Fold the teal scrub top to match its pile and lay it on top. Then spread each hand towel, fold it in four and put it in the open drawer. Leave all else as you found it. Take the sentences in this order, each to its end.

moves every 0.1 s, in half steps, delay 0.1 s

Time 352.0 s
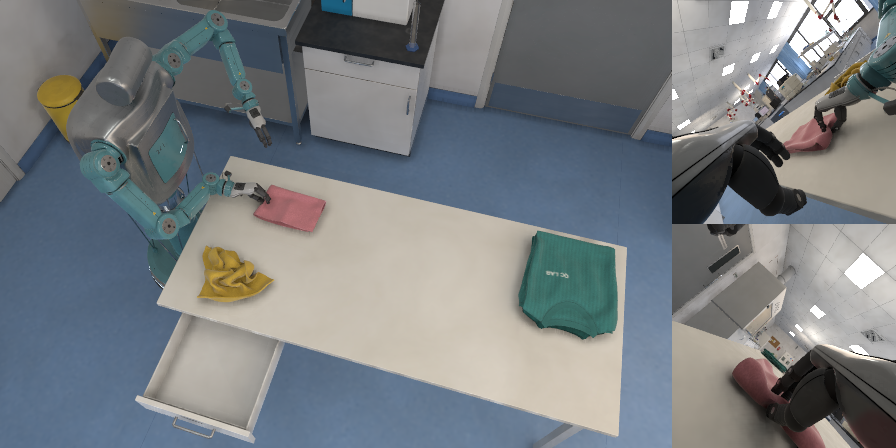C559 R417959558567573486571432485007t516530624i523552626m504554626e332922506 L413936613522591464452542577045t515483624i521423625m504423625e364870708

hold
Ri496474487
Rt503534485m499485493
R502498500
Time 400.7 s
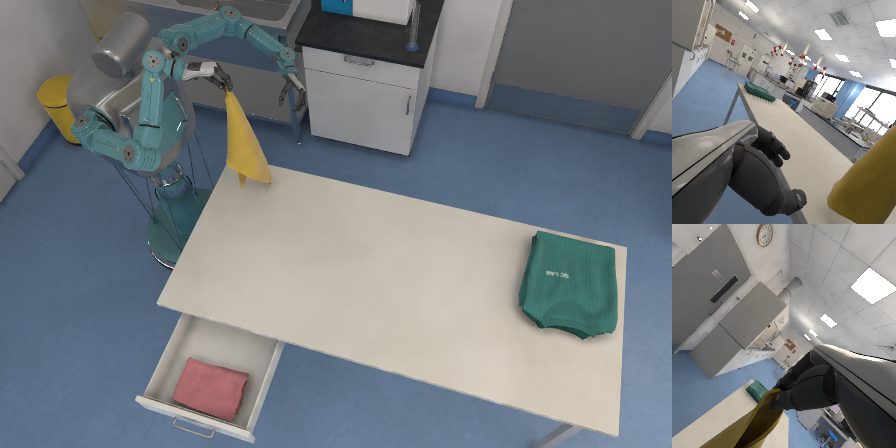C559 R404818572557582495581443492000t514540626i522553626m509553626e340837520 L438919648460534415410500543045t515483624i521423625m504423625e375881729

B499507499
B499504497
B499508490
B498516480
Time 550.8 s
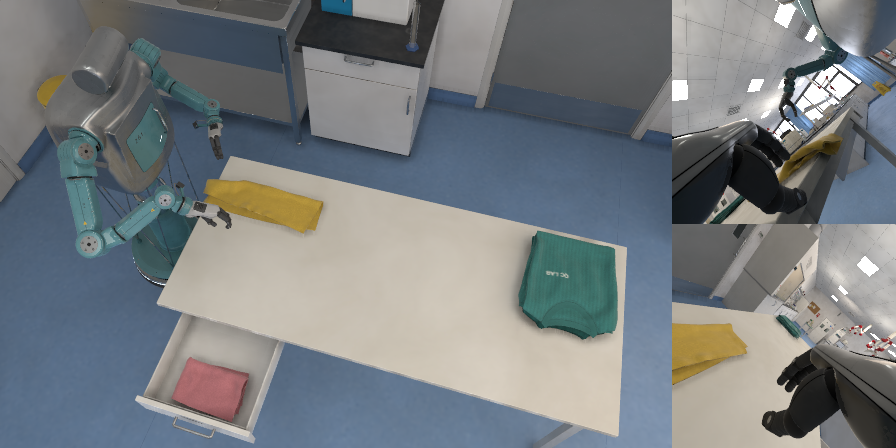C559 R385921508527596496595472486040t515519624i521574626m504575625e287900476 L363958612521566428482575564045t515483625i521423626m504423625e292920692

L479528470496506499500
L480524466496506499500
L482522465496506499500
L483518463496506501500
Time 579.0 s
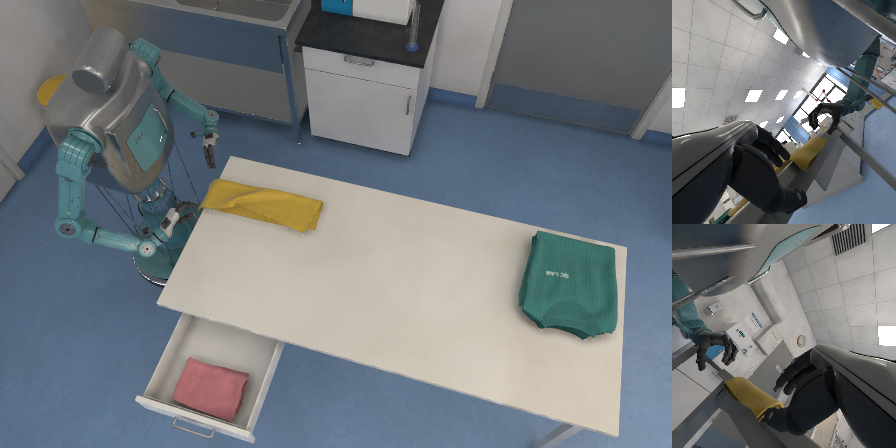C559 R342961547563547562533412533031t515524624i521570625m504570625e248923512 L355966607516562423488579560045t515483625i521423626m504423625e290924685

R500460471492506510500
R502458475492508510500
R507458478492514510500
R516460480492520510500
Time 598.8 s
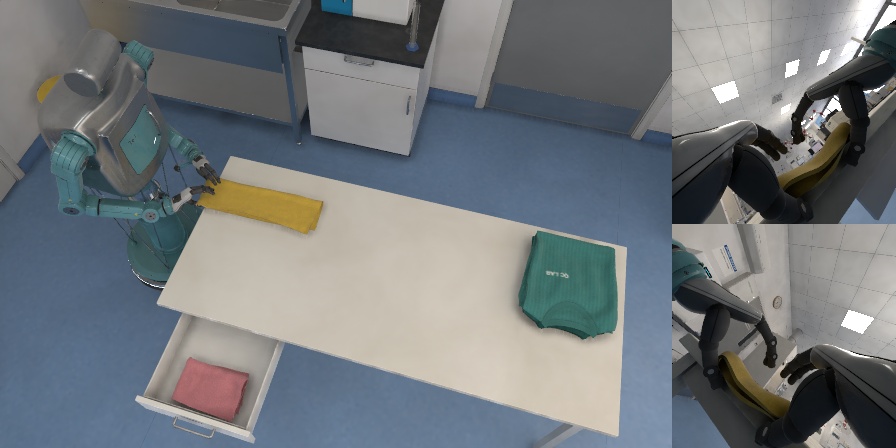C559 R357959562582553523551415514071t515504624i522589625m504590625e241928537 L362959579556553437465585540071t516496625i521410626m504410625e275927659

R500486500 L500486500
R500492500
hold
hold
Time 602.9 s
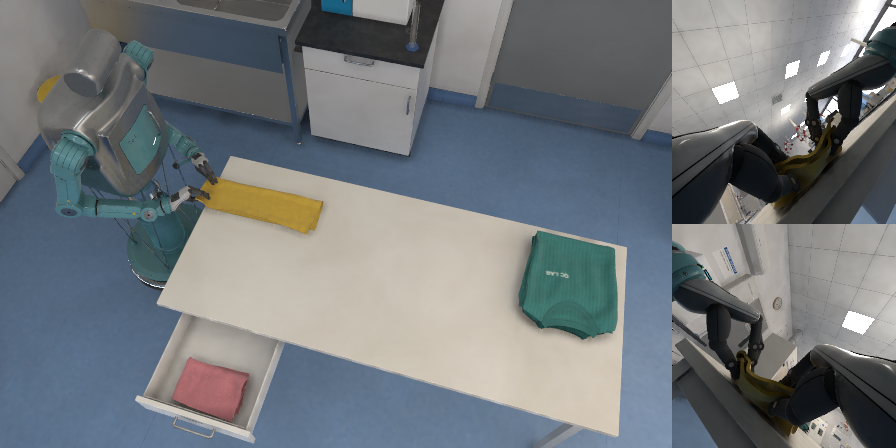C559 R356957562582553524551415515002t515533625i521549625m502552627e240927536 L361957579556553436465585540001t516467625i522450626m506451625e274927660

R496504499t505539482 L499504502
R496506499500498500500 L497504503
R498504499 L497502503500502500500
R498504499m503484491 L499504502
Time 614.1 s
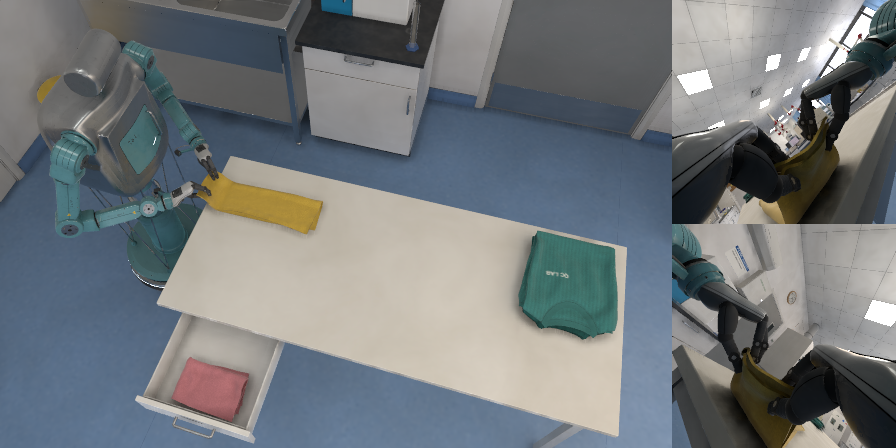C559 R359948560571564527560423522002t515534625i521549625m503552627e245926514 L365948579543567440461574555001t516467625i522450626m506451625e297926682

L504496501500498500500e502500501
L504496501e502500501
L502498501500498498500e500500502
L502498501e500498502
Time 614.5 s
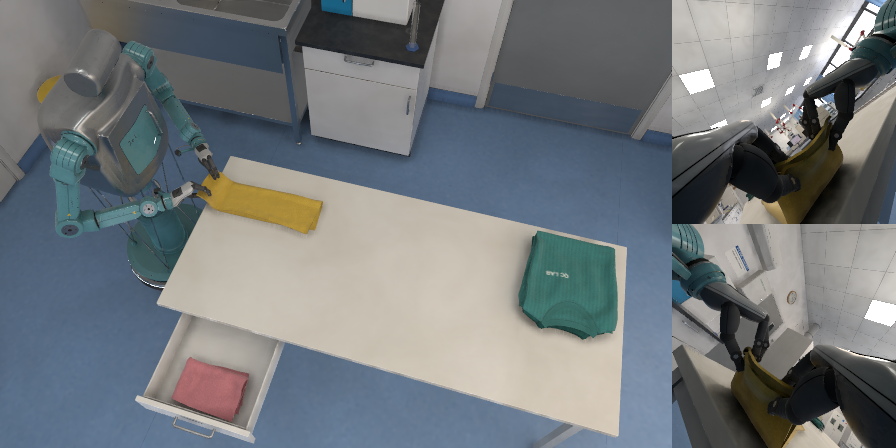C559 R359948560571564527560423522002t515534625i521549625m503552627e245926514 L366947579544567440460574554001t516467625i522450626m506451625e298926682

Le500498502
hold
R500500498
hold
L500500502
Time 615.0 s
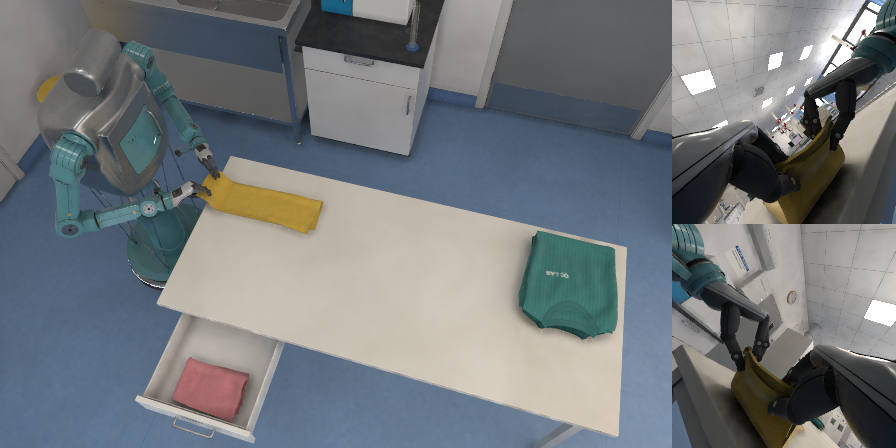C559 R359948560571564527560423522002t515534625i521549625m503551627e245926514 L366947579545566440461575554001t516467625i522450626m506451625e298926682

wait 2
R508484498497502505500 L508486500502498501500
R518466496496502507500 L516472496505496505500
R523460495496502509500 L521466495508496506500e567490522
R525462494496504511500 L521466495508498506500e572488518
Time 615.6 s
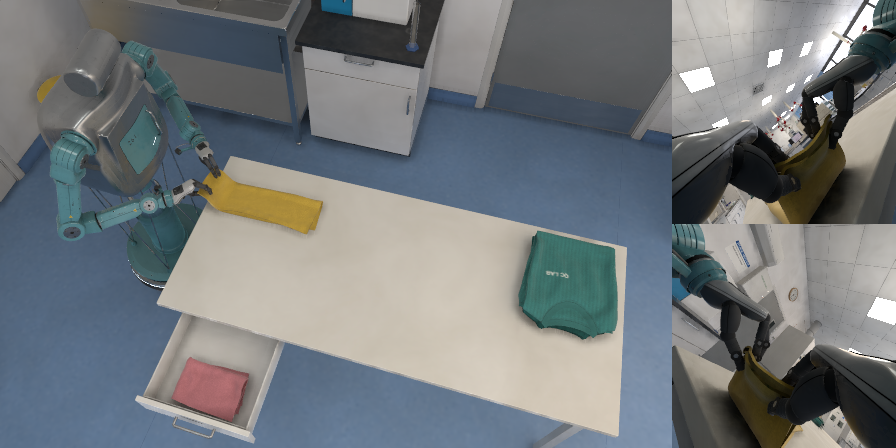C559 R361944559570567525563426523002t515534625i521549625m503551627e248926510 L368943579544569442458573554001t516467625i522450626m506451625e302926684

R525462494496504511500 L524466497507498504500e566488511
R527462494496502511500 L523466495507496504500e563488506
R529462493496502511500 L527466494508496506500e566486501
R531464493494502512500 L529468493510498508500e569484496
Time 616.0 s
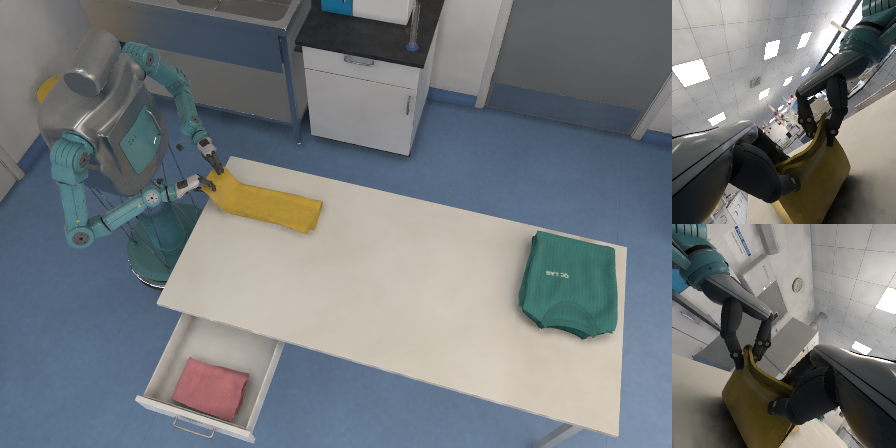C559 R368936558564574522570432523002t515534625i521549625m503551627e261924500 L373936577543574447454568557001t516467625i522450626m506451625e319923686

R531466493495502513500 L531468493510498510500
R533466492495502513500 L531468493512498509500
R535466492495502513500 L533468492512498509500
R537468491495502513500 L536470494512498509500
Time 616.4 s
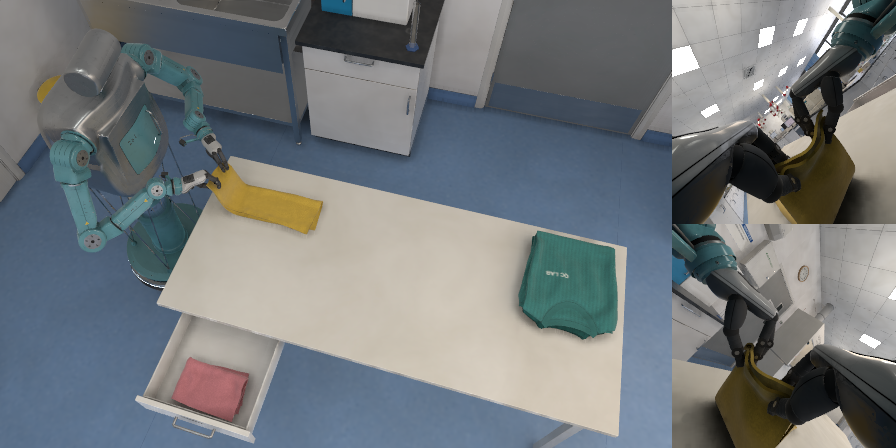C559 R374929557557580518576440524001t515534625i521549625m503551627e274922496 L380929576538580454449560561001t516467625i522450626m506451625e333919683

R537470490497502513500 L539470493510498508500
R535472490496502511500 L537472491510498508500
R523482493496502507500 L523482495
R509492496 L510494500
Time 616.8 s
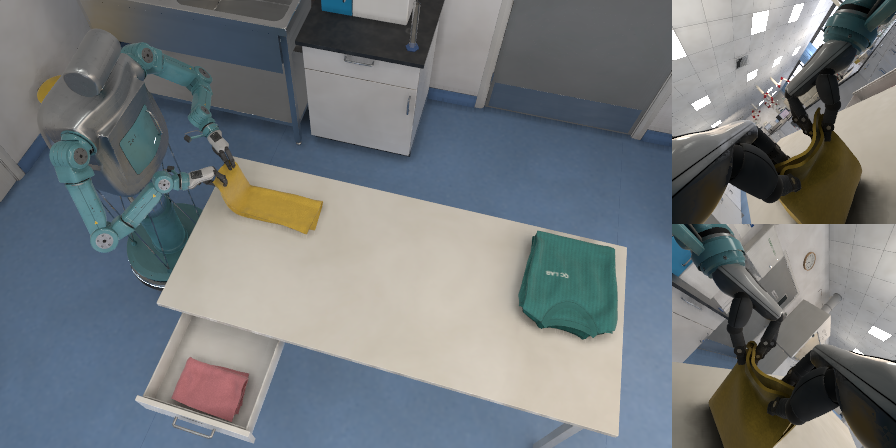C559 R381924555551585516581447524001t515534625i521549625m503551627e286920494 L386924574535584459445554564001t516467625i522450625m506451625e343916679

hold
R500498498500500500500 L500500502502500500500
hold
hold
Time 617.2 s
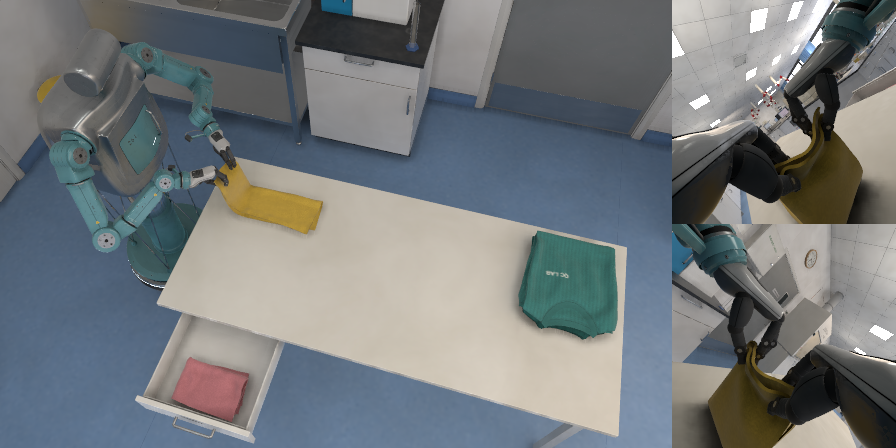C559 R381924555551585516581447524001t515534625i521549625m503551627e286920494 L387924574535584459445553564001t516467625i522450625m506451625e343916679

hold
B506500500
B520500500
B536500500
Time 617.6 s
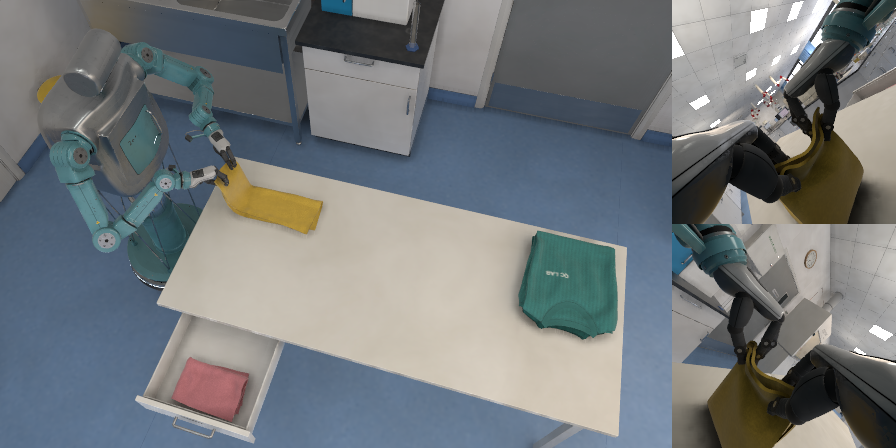C559 R382924555551585516581447524001t515534625i521549625m503551627e287920494 L388924574535584459445554564001t516467625i522450625m506451625e344916678

B546500500
B549500499
B543500499
B529500500
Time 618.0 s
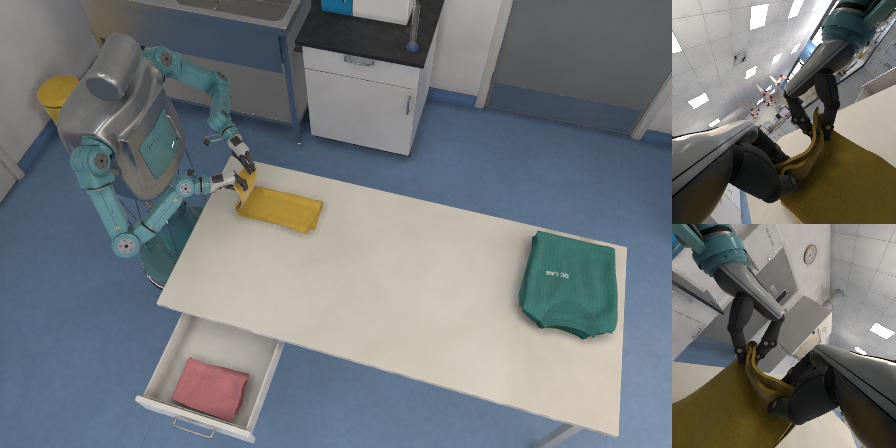C559 R404924548551585516581447524001t515534625i521549625m503551627e308920488 L410924567534585459445553564001t516467625i522450625m506451625e366916672

B512500500
hold
hold
hold
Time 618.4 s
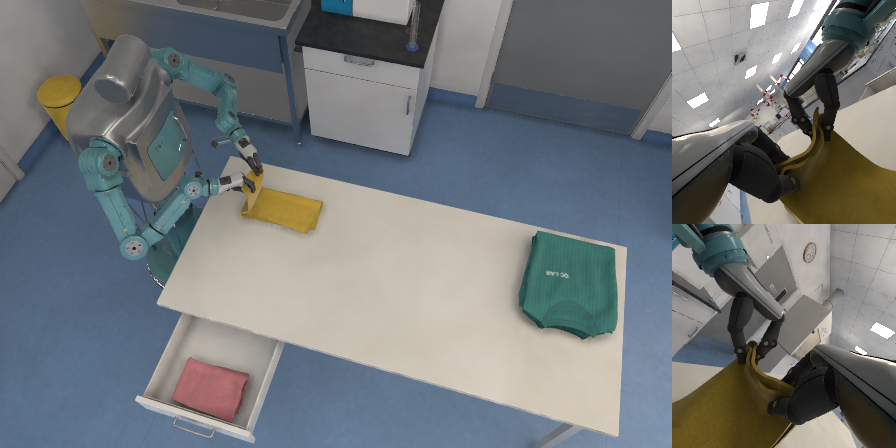C559 R406924547551585516581447524001t515534625i521549625m503551627e312920487 L412924566535584459445554564001t516467625i522450625m506451625e369916671

hold
hold
hold
R500500500500500500500 L500500500500500500500
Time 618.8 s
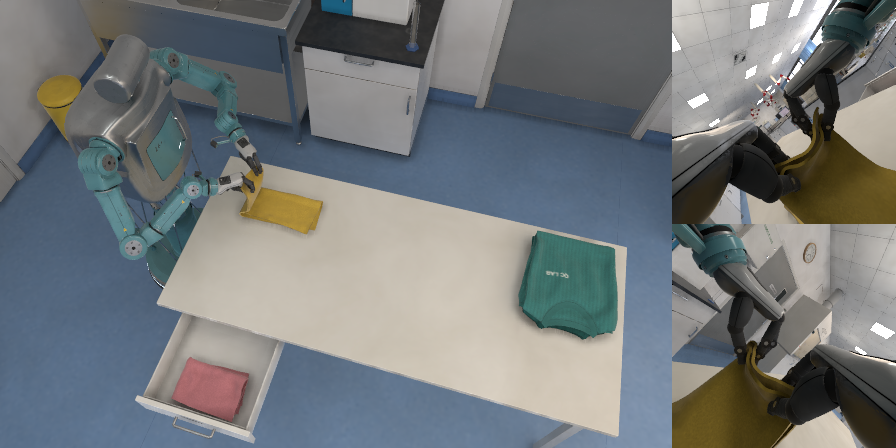C559 R406924547551585516581447524001t515534625i521549625m503551627e311920487 L412924566535584459445554564001t516467625i522450625m506451625e369916671

hold
R508498498499500502500 L508500498502500501500
R527494494497500507500 L528496496507500504500
R546492487496500511500 L547494491510500508500
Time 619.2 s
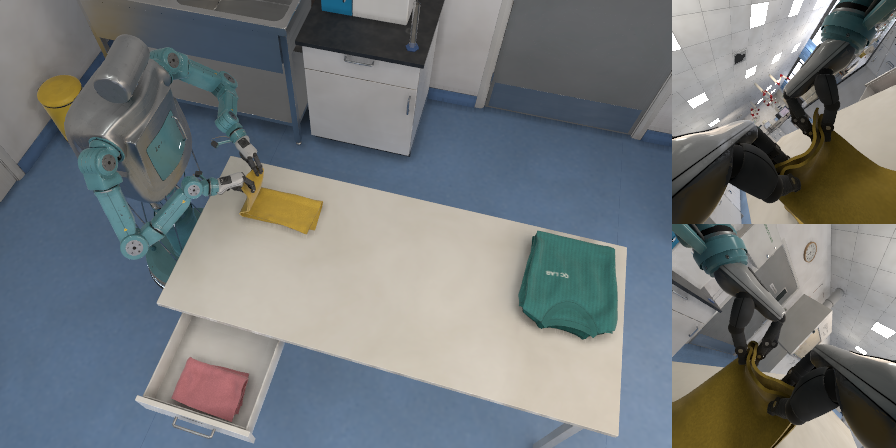C559 R408924547549586515582449524001t515534625i521549625m503551627e314919487 L414924566534586461444552565001t516467625i522450625m506451625e371915670

R556492485495500513500 L555494489512500509500
R556494485495500513500 L555496489512500509500
R556496485495500513500 L555496489512500509500
R556498485495500513500t504539481 L557500489512500509500
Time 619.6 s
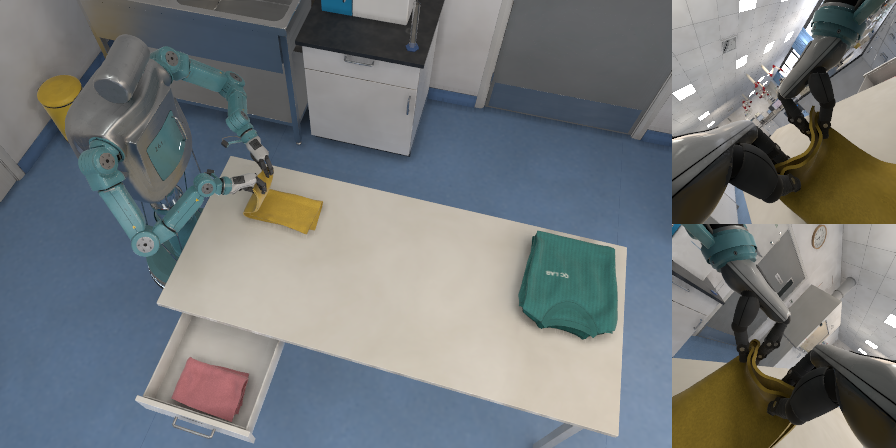C559 R418923545542590513586456526001t515534625i521549625m503551626e324915487 L424923564528590467441544568001t516467625i522450625m506451625e378911666

R558504485495500513500 L559506490512500509500
R560512484494500512500 L559514490510500508500
R560522482496500511500 L561522488510500508500
R558528483496500511500 L559530488510500506500
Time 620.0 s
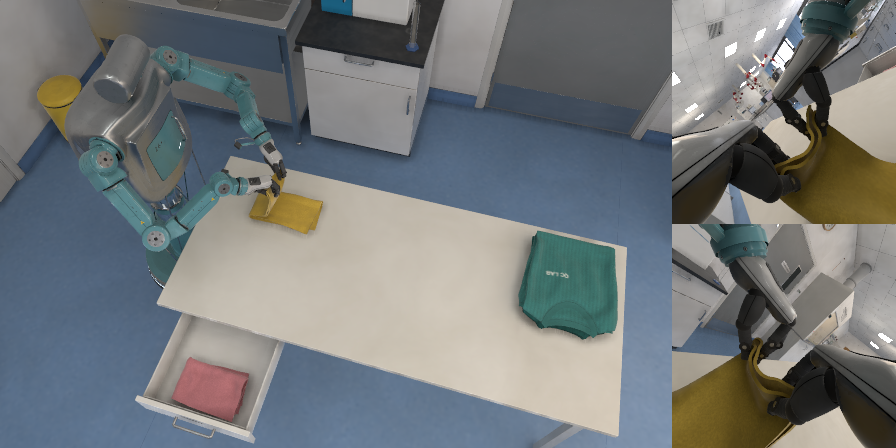C559 R432926542532594510590466527001t515534625i521549625m503550626e337909490 L437925560522594474439534571001t516467625i521451625m506452625e387904657

R556532483496502511500 L555532491510500506500
R550532486496502509500 L552534492510498506500
R544532486496502507500 L548534493508498506500
R542534486496502507500 L542536494507498504500
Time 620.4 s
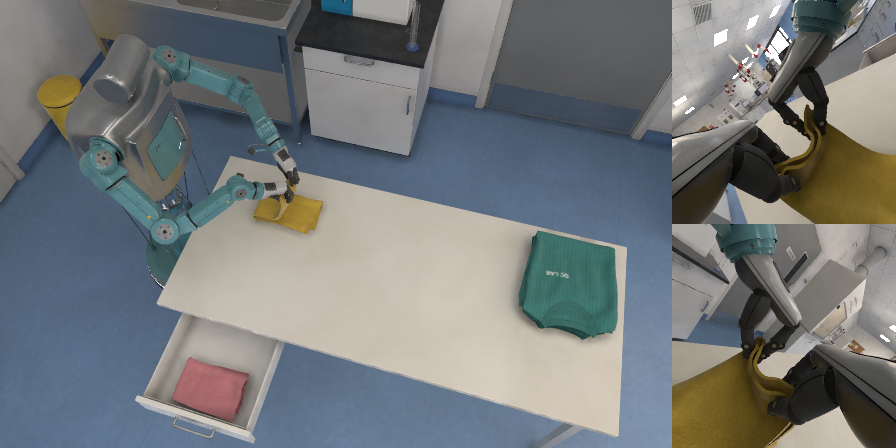C559 R442932540526596508592473527001t515534625i521549625m503550626e344905495 L447932558517596479437527573001t516467625i521451625m506452625e391901650

R538536487 L540538495507498503500
R534536488497502505500 L536538498507498503500
R530536489497502507500 L533536499507498503500
R526532490497502507500 L526536498507498504500
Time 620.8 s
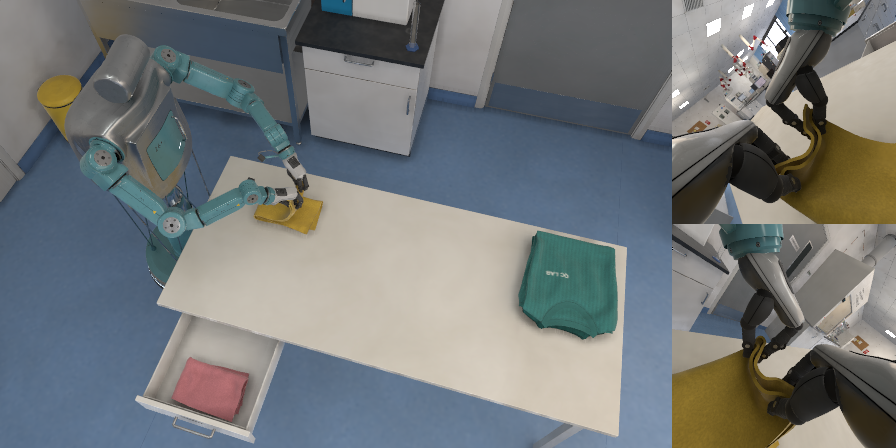C559 R449940538521597507594478527001t515534625i521549625m503550626e350903500 L454940556515597483435523573001t516467625i521451625m506452625e392900643

R522532489 L522532499
R518530490497500503500 L521530501504500501500
R515528493497500503500 L519530502504500501500
R513526493497500503500 L515528503
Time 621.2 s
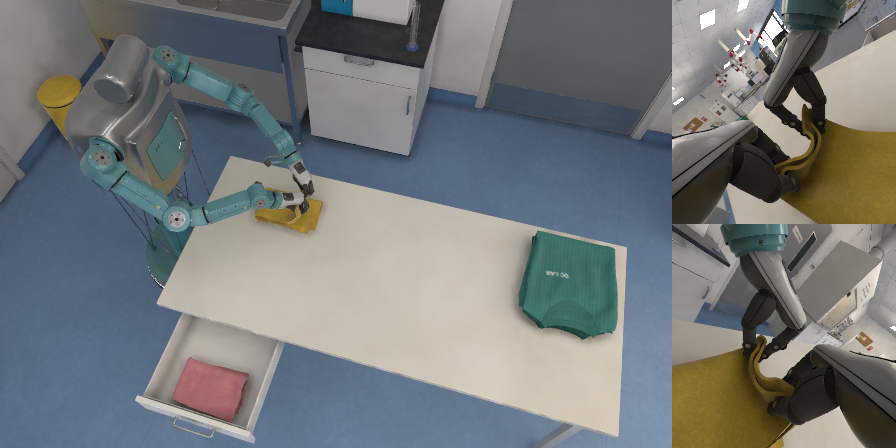C559 R453946537519598506594480527001t515534625i521549625m503550626e353901504 L458946555513598485435520573001t516467625i521451625m506452625e392899637

R510524491497500503500 L513526503504500501500
R508518492 L509522504504500501500
R503510493
hold
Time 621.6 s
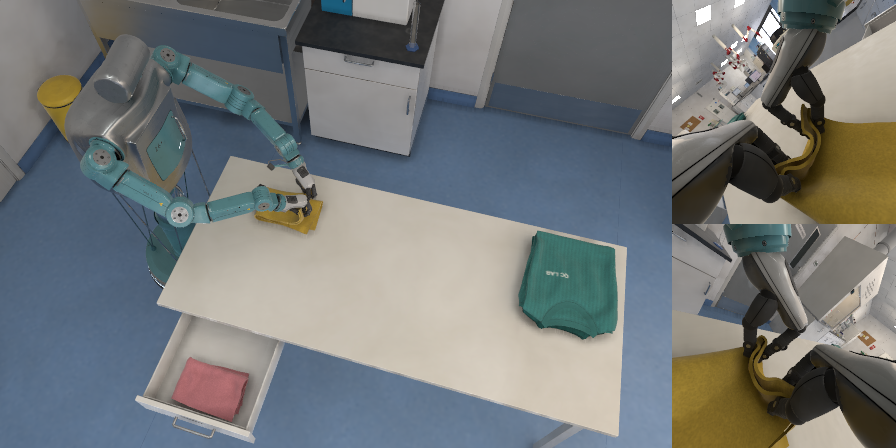C559 R455950537518598506594482527001t515534625i521549625m503550626e355900507 L460950555512598486435518573001t516467625i521451625m506452625e392899634

R499502494499502502500
hold
R501502494498500500500
hold
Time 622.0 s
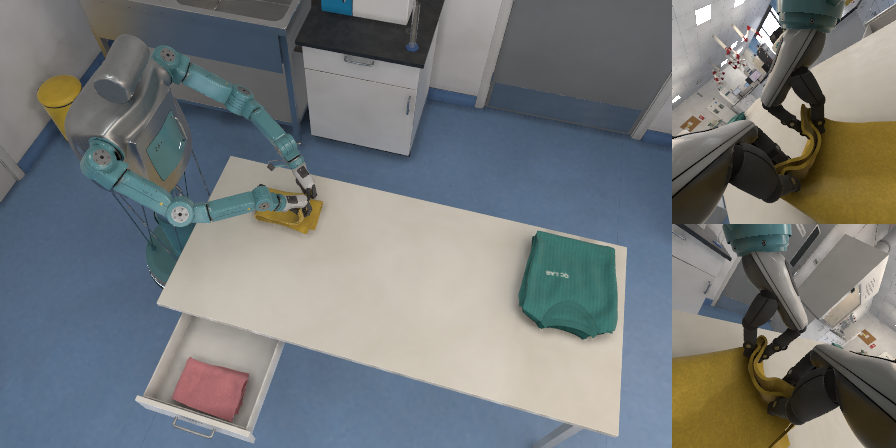C559 R455950537517598505595482527001t515534625i521549625m503550626e355900507 L460950555512598486435518573001t516467625i521451625m506452625e392899634

hold
R505504495499502504500 L506508501505498503500
R511508495498504509500 L512510497508496506500
R515510494496506509500 L514510497510496508500
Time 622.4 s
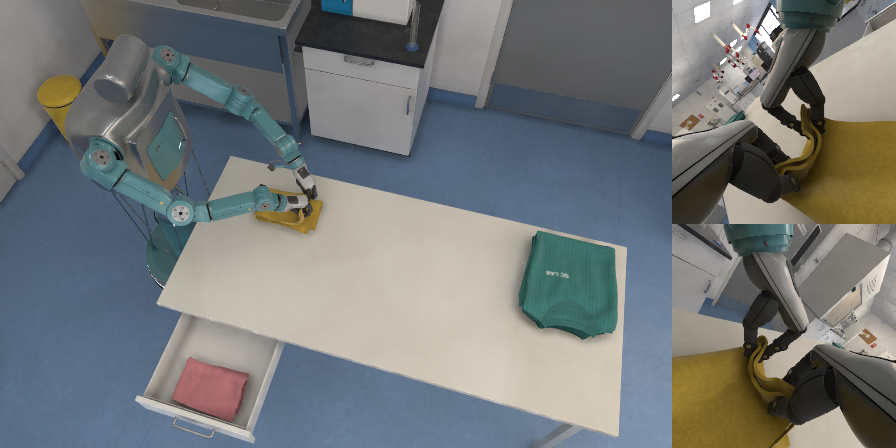C559 R455950537515599505595484526001t515534625i521549625m503550626e355900508 L461950555511599488434516573001t516467625i521451625m506452625e392898633

R511508495496506509500 L510508498508496506500
R505504497 L506506499
hold
R501500498498500500500 L500502502502500500500
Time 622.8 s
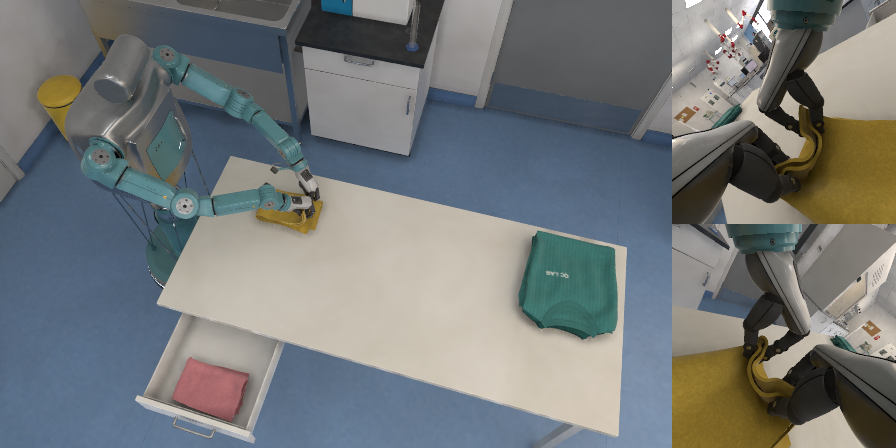C559 R457952537511599503597489523001t515533625i521549625m503550626e359896513 L462952554507599492431511572001t516467625i521451625m506452625e393895627

hold
hold
L503500503
R501500496t503533486i497481491m502490494 Lt503468486i497519490m499507495
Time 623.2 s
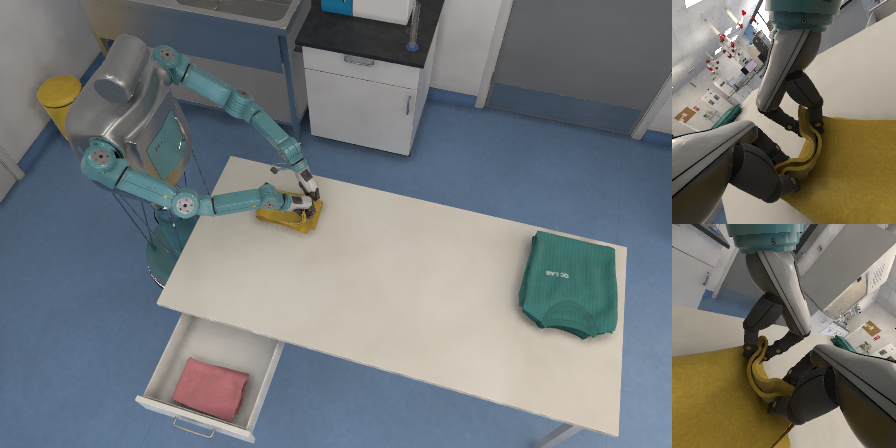C559 R457952537511599503597489524001t515533625i521549625m503550626e360895513 L462952554507599492431511572001t516467625i521451625m506452625e393895627

R504500493500500498500t501514494i499499498m501503497 L507502503t501486495i499499500m499495499
R506500490t500496499i500515500m500513500 L509502504500500498500t500503499i500485500m498481501
R508500490501500496500t499491499i499518501m499517500 L512500506497500497500t499508500i499482500m499485501
R510498490501500496500t499489500i500519499m499516500 L513500505497500497500t499512500i499483498m499485500
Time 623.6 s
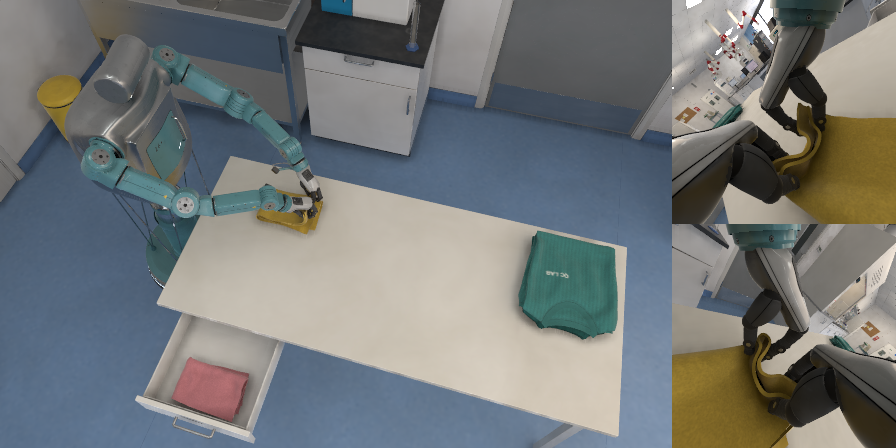C559 R458952535512599503596488524009t516534624i521557625m505559625e360895513 L464952554508599491431512572010t516466624i521442626m505440625e393895626

R509498488501500496500t500493500i500510499m500508499 L513500505497500497500t500507500i500490499m500494499
R511498485501500494500t500498500i500502499m500502500 L515498505495500495500i500498500m500497500
R508498482501500494500m500499500 L517498510495500495500
R510496479502500491500 L519496512494500493500
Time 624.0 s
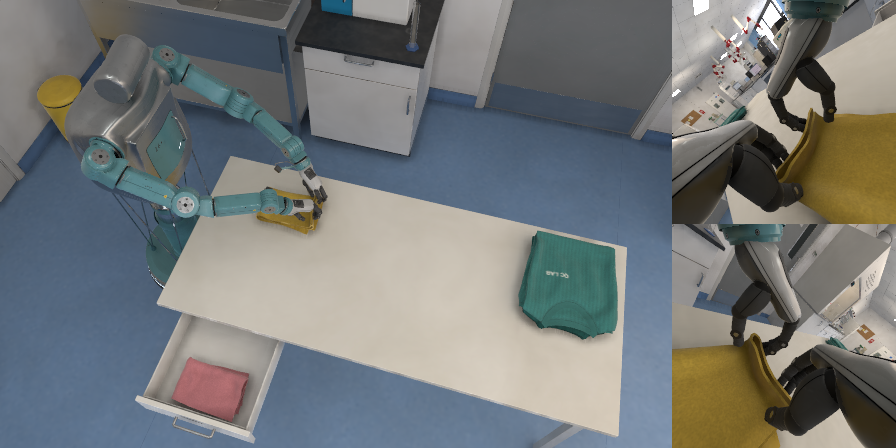C559 R460951532516599504596483523029t515525624i521569625m504569625e360894513 L467951556512599488432517571029t515475624i521431625m504431625e393895627

R509494477502500491500m500499500 L520494514492500494500
R510494479502500491500 L520494514492500494500
R506496488 L512496509
hold
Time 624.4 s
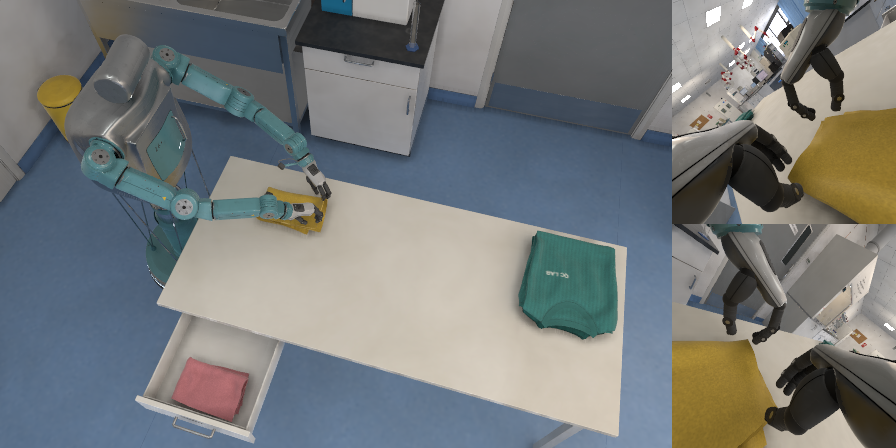C559 R462950529521598505595478523029t515525624i521569625m504568625e360895511 L471950558516597484433522571029t515475624i521431625m504431626e394895628

R500500498500500498500
hold
R500500500
hold
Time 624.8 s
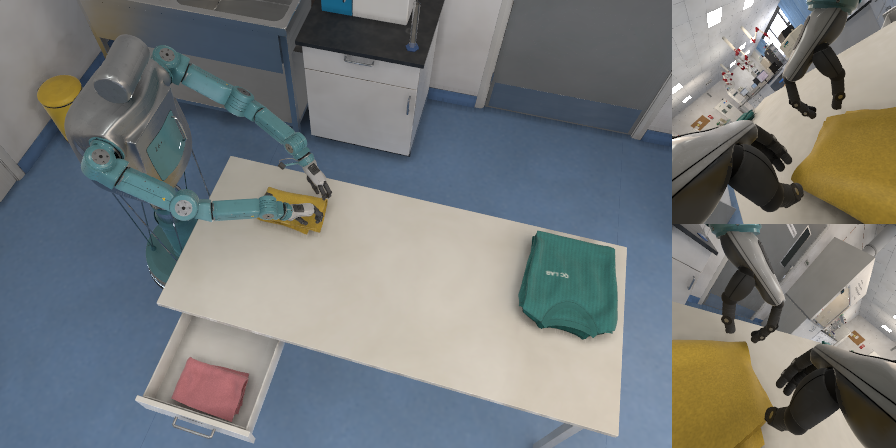C559 R462950528522597505595477523029t515525624i521569625m504568625e359895511 L471950558516597484433523571029t515475624i521431625m504431626e394895628

hold
R500502502 L500500498
hold
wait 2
R492476500502502500500t500494500i500506500m500507500 L495478513498502499500i500499500m500499499
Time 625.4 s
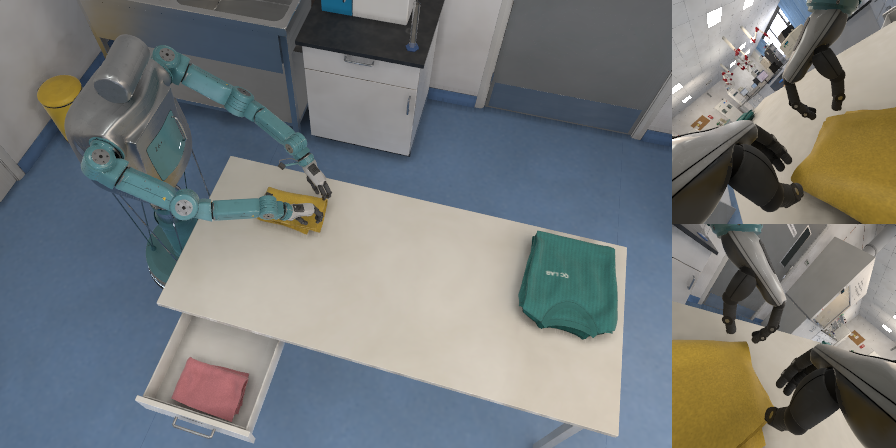C559 R462950528522597505595477523029t515525624i521569625m504568625e359895511 L471950558516597484433523571029t515475624i521431625m504431626e394895628

R483456498502504500500t500488500i500512500m500512500 L492458528498504499500e509504564
R477452499500504498500t500487500i500512500m500513500 L491452539497504497500m500499500e509500574
R474458504500506498500m500508500e476512460 L486456538497506497500
R471466507502508500500 L479464542498506499500
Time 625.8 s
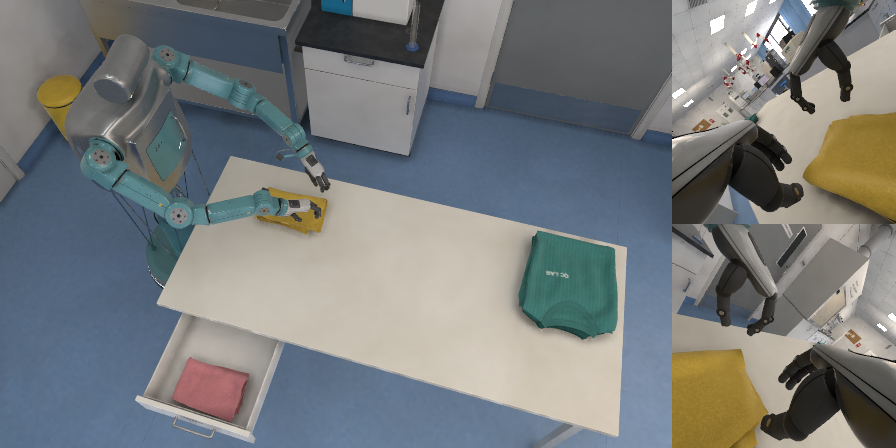C559 R458941529524597504595476520054t515513624i521581625m504582625e354898503 L469941565518597481436526572030t515475624i521430625m504430625e395895642

R466470512502510500500 L473468545498506499500
R461472519500512500500 L466470547498508499500
R454474523500514500500 L460470550496508501500
R451476528500514500500 L455472554498508500500
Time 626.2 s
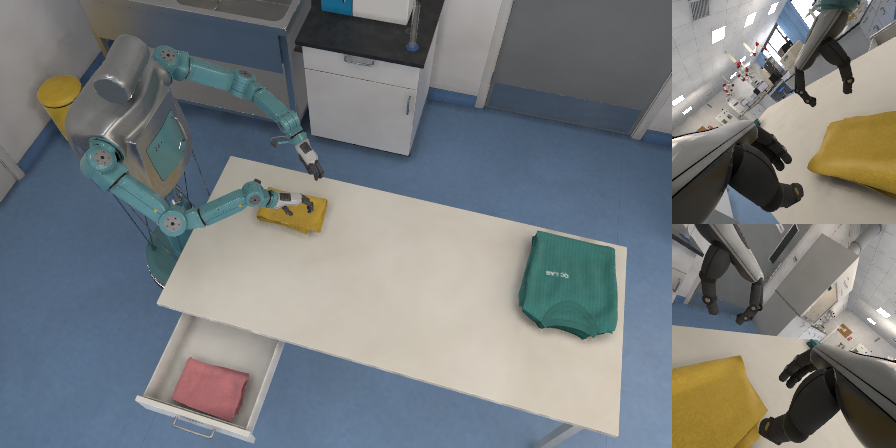C559 R450935532525597503596475511056t515511624i521582625m504582625e349903498 L462934575518596479440528575030t515475624i521430625m504430625e393896658

R448478531500514500500 L451474554498508499500
R448482533500512502500 L447478555498508499500
R448486533500512502500 L447480555498508500500
R452490532500514500500 L450486551498508500500
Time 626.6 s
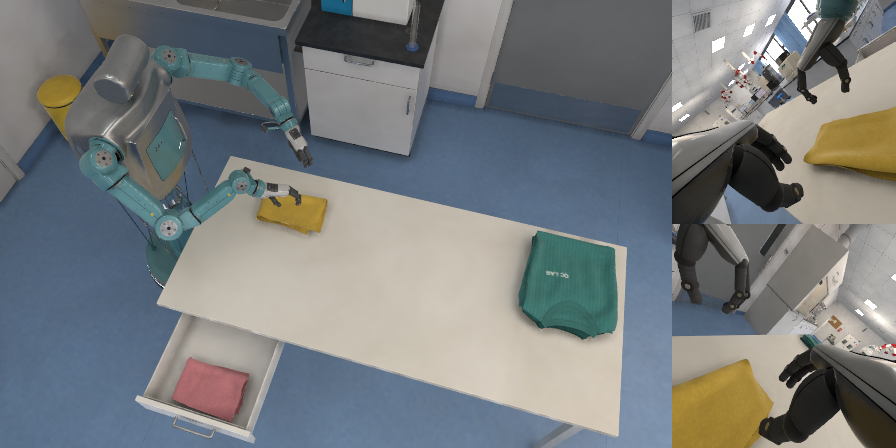C559 R440931537525597501597475503056t515511624i521582625m504582625e345907498 L453930585518595477444530577030t515475624i521430625m504430625e388896670

R454494531500514500500 L453488546498508499500
R459498528499512502500 L455492543498510499500
R463502525499510502500 L455492543498510500500
R465504525500508502500 L456494541498510500500
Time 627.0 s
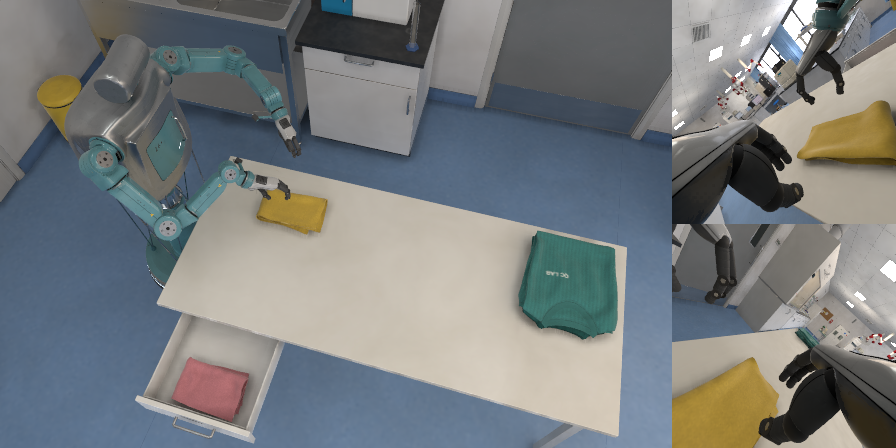C559 R430930544524597498597476493056t515511624i521582625m504582625e341913502 L441927595517595474449532580030t515475624i521430625m504430625e380893687

R465504525500508502500e492512510 L458494539498510500500
R464504523500510502500 L458496539498510500500
R466506522499510502500 L458496539498510500500
R467508524499508502500 L457496537498510500500
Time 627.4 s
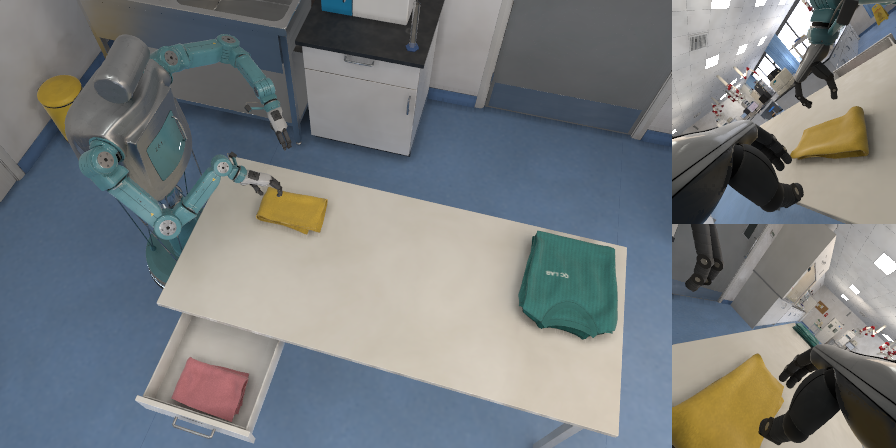C559 R422931549523597497596477486056t515511624i521582625m504582625e339916505 L432926604516594471455533583030t515475624i521430625m504430625e374887697

R469510524500508502500 L459496534500510500500
R470514521501510504500 L458498532500510500500
R470516521501510504500 L458498532498510500500
R472518521500510502500 L458498532498510500500
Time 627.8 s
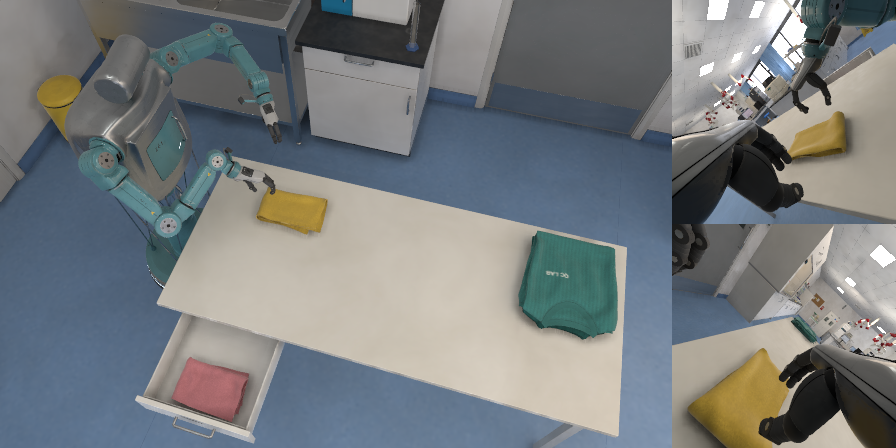C559 R416934554521598496596479480056t515511624i521582625m504582625e336919509 L423925611514594469462534586030t515475624i521430625m504430625e367880705

R476518520500508500500 L461500527498508500500
R484514512500506500500 L475500516500506500500
hold
hold
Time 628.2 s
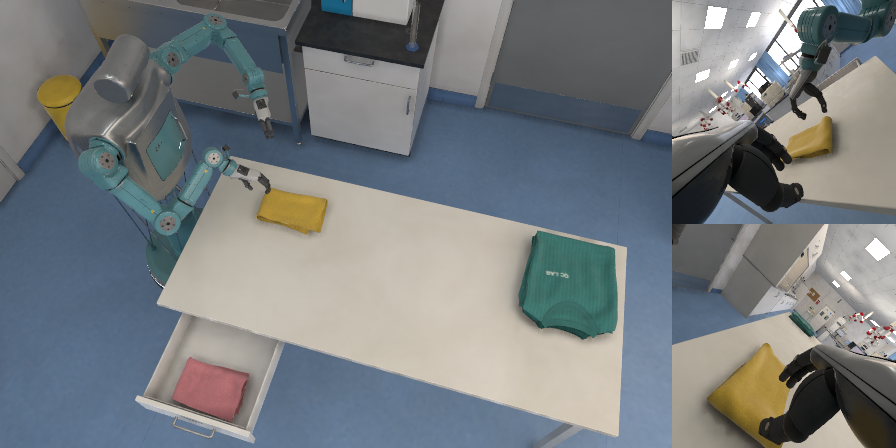C559 R412936556521598495595479476056t515511624i521582625m504582625e334921512 L418925614513594468465534587030t515475624i521430625m504430625e364875708

hold
hold
R505524503
R507548504e492504500
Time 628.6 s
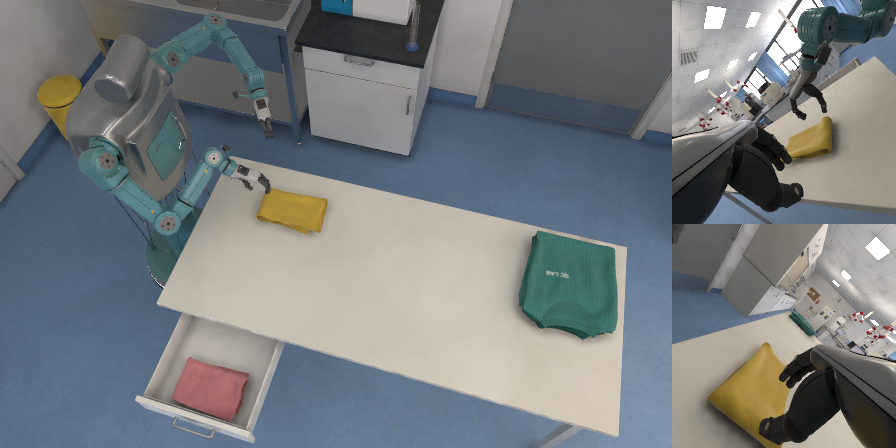C559 R413937556521598495595479476056t515511624i521582625m504582625e334921512 L418925614513594468465534587030t515475624i521430625m504430625e364875708

R507556504
R507550503
R505546503
R502538501
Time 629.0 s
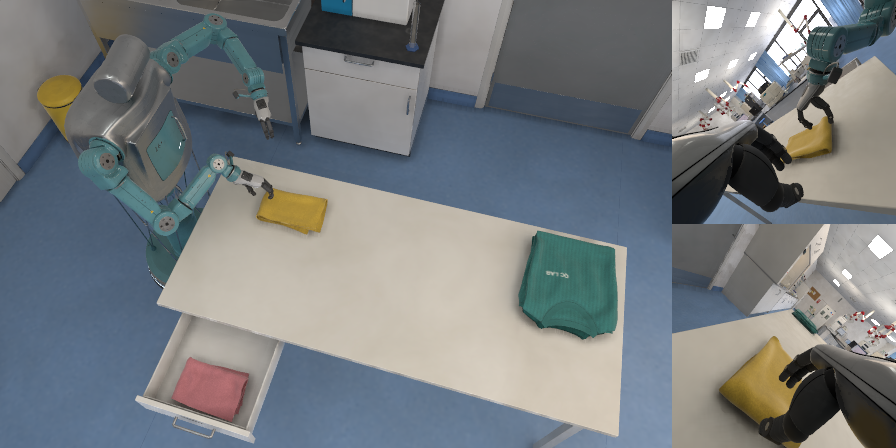C559 R414949557521598495595479476056t515511624i521582625m504582625e332922513 L418925614513594469465534587030t515475624i521430625m504430625e364875708

R502532500
R500528500
R500524500
R500522500
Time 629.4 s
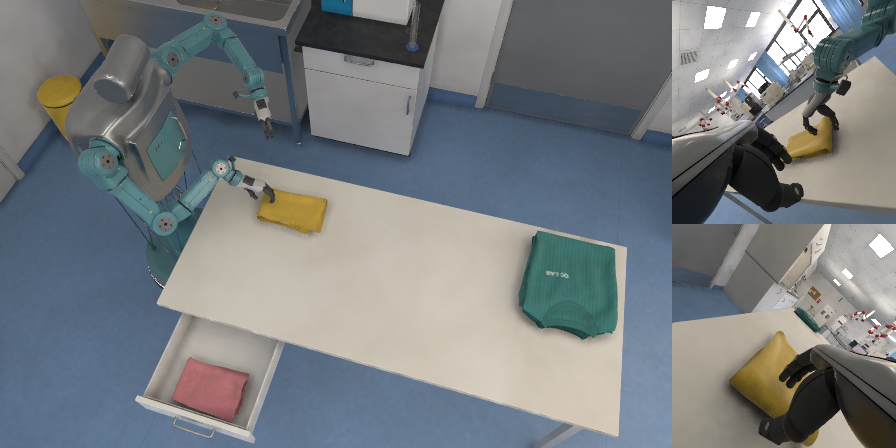C559 R414955557521598495595479476056t515511624i521582625m504582625e330924513 L418925614513594468465534587030t515475624i521430625m504430625e364875708

R500520500
R500516500
R500512500
R500508500
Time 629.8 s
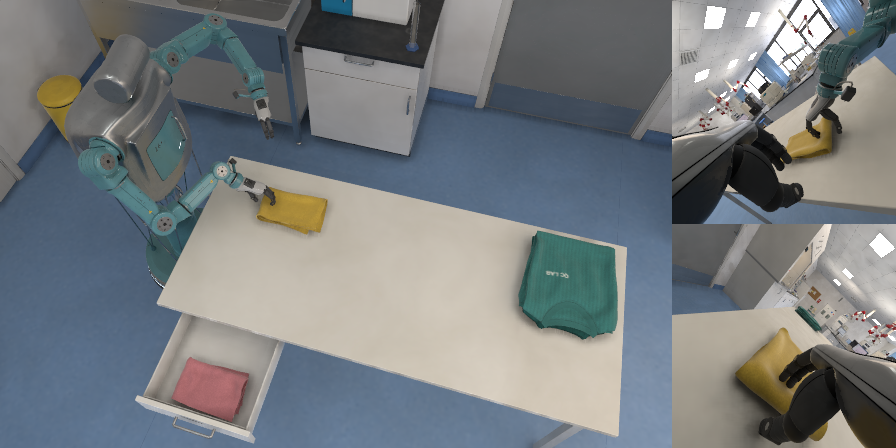C559 R414959557521598495595479476056t515511624i521582625m504582625e329924513 L418925614513594468465534587030t515475624i521430625m504430625e364875708

R500504500
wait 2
Rt500506500i500495500m500495500
R502502500
R504502499497500497500t500506500i500495500m500495500
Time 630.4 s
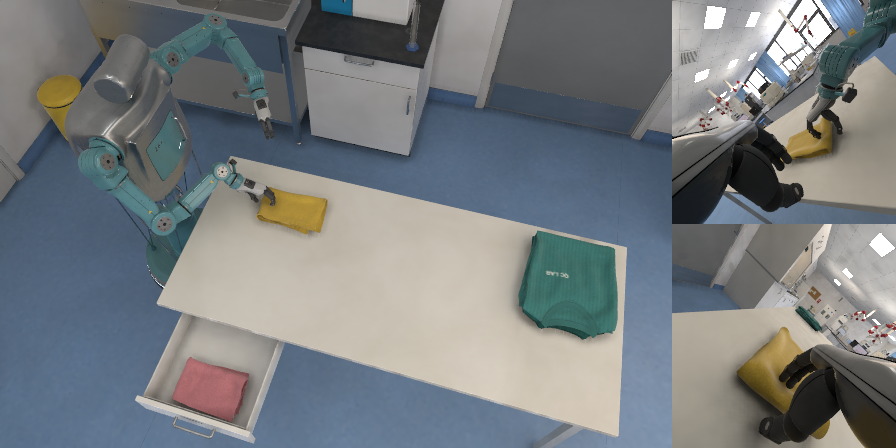C559 R415959557521598495595479476049t515515624i521579625m504580625e329924514 L418925614513594468465534587030t515475624i521430625m504430625e364875708

R504500499t500504500i500496500m500495500
R504500499499500494500t500504500i500496500m500495500
R506502499499500494500i500496500m500495500
R506502499499500494500t500504500i500496500m500495500
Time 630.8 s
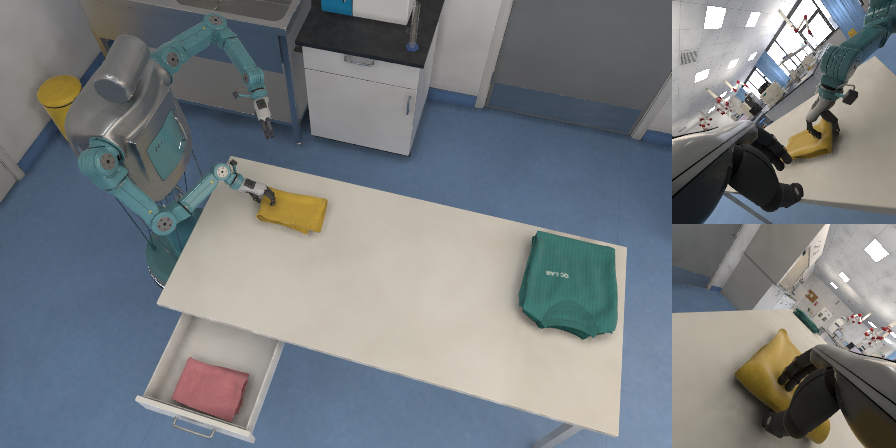C559 R416959557525597494594475476040t515520624i521574625m504575625e329924514 L418925614513594468465534587030t515475624i521430625m504430625e364875708

R506502499498500492500t500504500i500496500m500495500
R504502499498500492500t500504500i500496500m500495500
R504502499498500490500t500504500i500497501m500495500e498498492
R504502499498500490500t500504500i500497501m500495500e498500492
